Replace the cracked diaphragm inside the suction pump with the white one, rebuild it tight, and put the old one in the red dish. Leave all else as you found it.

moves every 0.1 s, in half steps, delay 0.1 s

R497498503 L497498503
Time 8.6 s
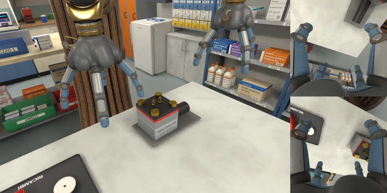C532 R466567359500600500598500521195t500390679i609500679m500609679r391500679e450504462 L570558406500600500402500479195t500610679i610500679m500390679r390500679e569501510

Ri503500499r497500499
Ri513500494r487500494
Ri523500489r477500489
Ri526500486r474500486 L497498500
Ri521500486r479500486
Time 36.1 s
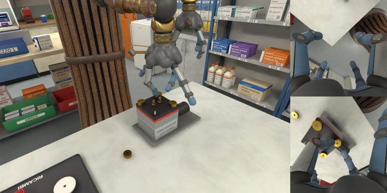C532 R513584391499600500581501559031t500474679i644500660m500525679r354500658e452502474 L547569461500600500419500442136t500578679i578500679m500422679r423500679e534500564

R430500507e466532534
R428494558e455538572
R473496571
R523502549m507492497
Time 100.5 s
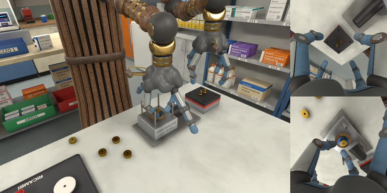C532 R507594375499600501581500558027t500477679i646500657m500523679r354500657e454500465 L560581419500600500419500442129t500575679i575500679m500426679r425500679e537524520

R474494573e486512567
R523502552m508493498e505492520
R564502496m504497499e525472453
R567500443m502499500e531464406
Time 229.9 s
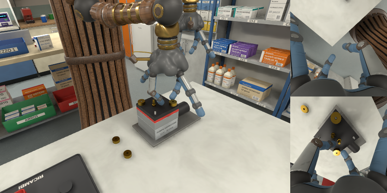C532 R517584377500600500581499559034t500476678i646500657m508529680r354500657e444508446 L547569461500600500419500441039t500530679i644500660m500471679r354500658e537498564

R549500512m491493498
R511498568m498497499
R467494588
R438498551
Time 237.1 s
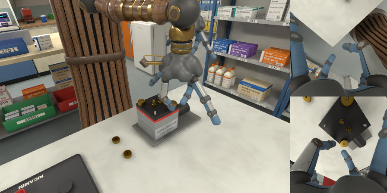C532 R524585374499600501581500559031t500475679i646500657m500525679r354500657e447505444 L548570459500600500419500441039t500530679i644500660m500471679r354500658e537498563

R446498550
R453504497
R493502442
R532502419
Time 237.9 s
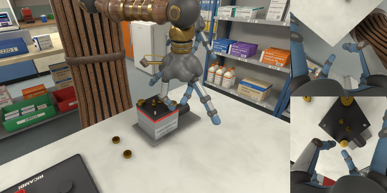C532 R525584375500600501581500559030t500475679i646500657m500525679r354500657e446507448 L548569459500600500419500441039t500530679i644500660m500471679r354500658e537498564

R447498549
R452506498
R485504463
R514506460
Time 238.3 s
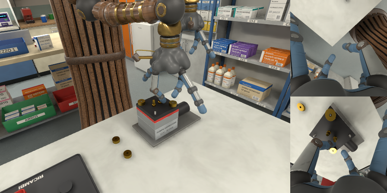C532 R515584382500600499581500559031t500475679i646500657m500525679r354500657e440513452 L548569461500600500419500441039t500530679i644500660m500471679r354500658e537498564

R523502481
R515502502
Rm498499499
hold
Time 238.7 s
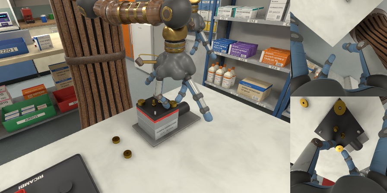C532 R520585378500600500581500559031t500475679i646500657m501526679r354500657e443510449 L548569460500600500419500441039t500530679i644500660m500471679r354500658e537498563

hold
hold
hold
hold
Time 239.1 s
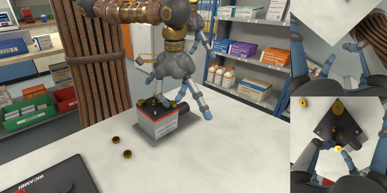C532 R520585379500600500581500559031t500475679i646500657m500525679r354500657e443510449 L548569460500600500419500441039t500530679i644500660m500471679r354500658e537498564

R500498500
R500498500
hold
hold
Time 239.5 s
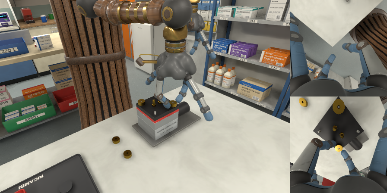C532 R520585378500600500581500559031t500475679i646500657m500525679r354500657e443510449 L548569460500600500419500441039t500530679i644500660m500471679r354500658e537498564

R499498501500462500500t500503500m500498500
R499498501500428500500t500508500m500492500e495502488
R496498501500446500500t500512500m500488500
R497498503500488500500t500502499m500498499
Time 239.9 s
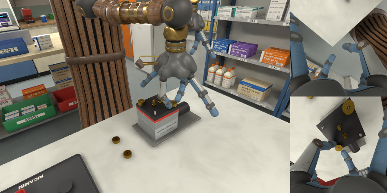C532 R520585378500600500558500581023t500479680i646500657m500522679r354500657e442510448 L548569460500600500419500441039t500530679i644500660m500471679r354500658e537498564

R497500503500540500500t500507493i495500504m500488491r504500504
R497502503500578500500t500515488i493500506m500476483r508500506
R497498503499594499500t500520486i492500506m499472480e519486515
R497496503499592499500t500519488i492500506m498473482r508500506
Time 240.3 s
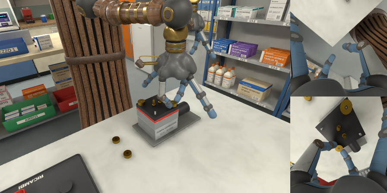C532 R520586378500600500583500556020t500481677i641500661m502520678r360500662e444509450 L548569460500600500419500441039t500530679i644500660m500471679r354500658e537498564

R498494504500558500500t500519489i492500506m498473483r508500506
R497494506500520500500i492500505m496473483r508500505
Ri492500505r508500505
Ri492500505r508500505
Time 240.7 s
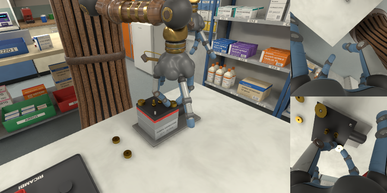C532 R520586378500600500597500524020t500481677i633500667m502520677r368500668e445508451 L548569460500600500419500441039t500530679i644500660m500471679r354500658e537498564

Rt500515492i495500503m496479488r505500503
R498494504t500505497i501500499m499492496r499500500
Rt500499500i505500497m500501500r495500497
R498492504m500501500
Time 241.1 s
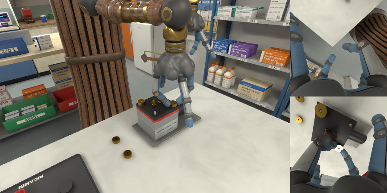C532 R520585378500600500597500524021t500479678i627500671m502521678r373500671e445508451 L548569460500600500419500441039t500530679i644500660m500471679r354500658e537498564

Rt500499499m500502499r498500498
R497494503t500499499m500502499
R499494501t500498499m500503500
R499486501t500498500
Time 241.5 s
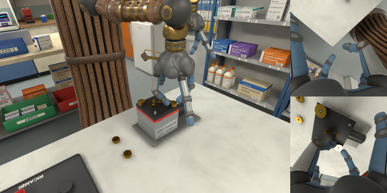C532 R520584378500600500597500524025t500477678i631500669m502522677r370500669e445508451 L548569460500600500419500441039t500530679i644500660m500471679r354500658e537498564

R497474500t500497501i506500496m499503501r494500496
R496460501t500497501i510500493r489500493
R493452501i511500492m498503501r488500492
R475464496500494500500i509500493r492500494
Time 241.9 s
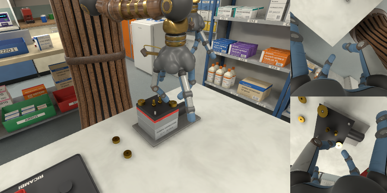C532 R520579378500600500597500524031t500474678i636500665m502525678r365500665e446508452 L548569460500600500419500441039t500530679i644500660m500471679r354500658e537498564

R451482491500486500500r495500496e484516506
R426494484501484501500t500499500i503500497e469530507
R410498479501484501500i502500498r497500498e459538503
R402500476500482500500e452542501
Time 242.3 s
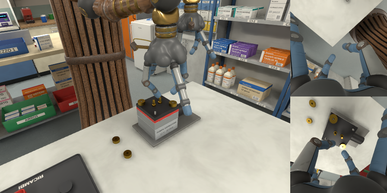C532 R508574375500600500594500533035t500473678i645500659m500527678r355500658e439515454 L548569460500600500419500441039t500530679i644500660m500471679r354500658e537498564

R400500477500482500500e450538499
R402510479501484501500r499500499
R407522479500484503500
R420546481500484503500
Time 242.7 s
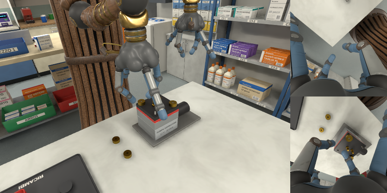C532 R488576370500600500589500546035t500472678i646500658m500527678r356500659e426524454 L548569460500600500419500441039t500530679i644500660m500471679r354500658e537498564

R435566486500484500500
R445580488500484500500e458524498
R452582490500486500500e466518499
R461572493500490500500
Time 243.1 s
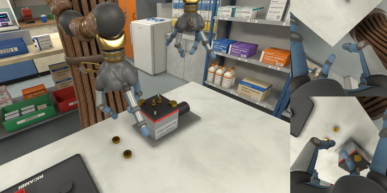C532 R474591366500600500583500557035t500472678i646500658m500527678r356500659e416529453 L548569460500600500419500441039t500530679i644500660m500471679r354500658e537498564

R468558494
R476540498
R483524499
R490510498
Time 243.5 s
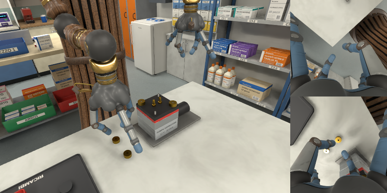C532 R468603365500600500581500559035t500472678i646500658m500527678r356500659e411531452 L548569460500600500419500441039t500530679i644500660m500471679r354500658e537498564

hold
R499498501
hold
hold
hold
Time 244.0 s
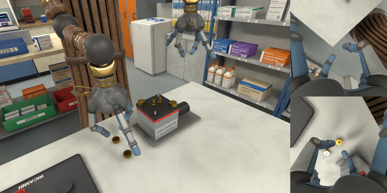C532 R468604365500600500581500559035t500472678i646500658m500527678r356500659e411532452 L548569460500600500419500441039t500530679i644500660m500471679r354500658e537498564

R497510503
R497524506
R496540504
R497546503
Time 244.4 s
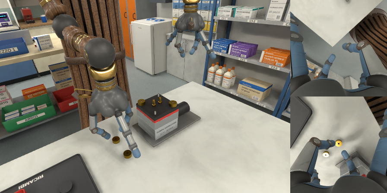C532 R467609365500600500581500559035t500472678i646500658m500527678r356500659e410532452 L548569460500600500419500441039t500530679i644500660m500471679r354500658e537498564

R497536503
R498520504
R499508501
R499502501
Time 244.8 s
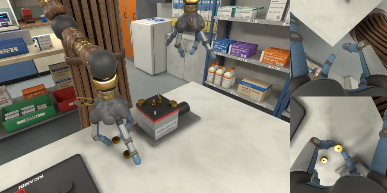C532 R467614366500600500581500559035t500473678i646500658m500527678r356500659e410532452 L548569460500600500419500441039t500530679i644500660m500471679r354500658e537498564

hold
Rt500500501
Rt500501501m500499501
Rt500507501m500493501
Rt500511500m500489500
Rt500504498i499500501m500495498r499500499
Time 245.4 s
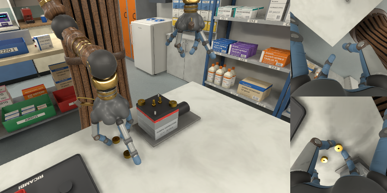C532 R467614365500600500581500559031t500475679i646500658m500526679r356500659e410532452 L548569460500600500419500441039t500530679i644500660m500471679r354500658e537498564

Rt500507496i495500505m500489494r502500502
Rt500510494i492500506m500485491r507500506
R496500501i492500506m500487493r509500507
R497494503t500509496i492500506r510500507e507498505
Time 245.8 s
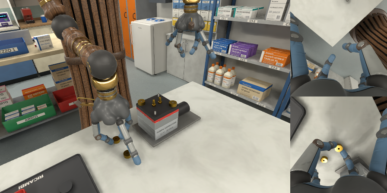C532 R467615365500600500581500559021t500480678i642500661m500520678r358500662e410532452 L548569460500600500419500441039t500530679i644500660m500471679r354500658e537498564

R497488503i492500505r508500505
R499478501i492500505r508500505
R499472501i492500505r508500505
R499466501i492500505r508500505
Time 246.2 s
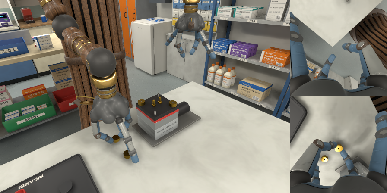C532 R467611365500600500581500559020t500480678i630500669m500520678r371500670e410532453 L548569460500600500419500441039t500530679i644500660m500471679r354500658e537498564

R500462503i492500505r508500504
R507454507i491500504
R516448515i491500504r504500502
R523434519m501487493r505500502e522490509
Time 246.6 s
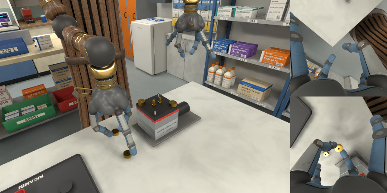C532 R468604366500600500581500559020t500480678i622500674m500520678r380500675e410532453 L548569460500600500419500441039t500530679i644500660m500471679r354500658e537498564

R527418521e529488511
R529410522e531486507
R529412522e534484504
R541422530e539482507
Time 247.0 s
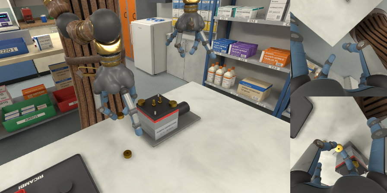C532 R475585371500600499581500559020t500480678i616500676m500520678r384500677e416530456 L548569460500600500419500441039t500530679i644500660m500471679r354500658e537498564

R555438542e541480512
R567464550e539480516
R576486556e537480517
R578498558e537480520
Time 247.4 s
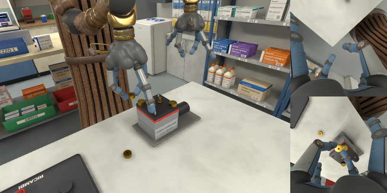C532 R486575378500600500581500559020t500480678i616500677m500520678r384500677e422527458 L548569460500600500419500441039t500530679i644500660m500471679r354500658e537498564

R574500557e536478518
R564498549e530478515
R552498539m502487494e526482511
R536498527e519488509
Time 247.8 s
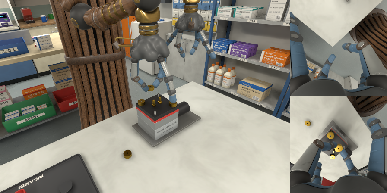C532 R502575390499600500581501559020t500480678i616500677m500520678r384500677e429522462 L548569460500600500419500441039t500530679i644500660m500471679r354500658e537498564

R519498518
R509498510
R501498504
hold
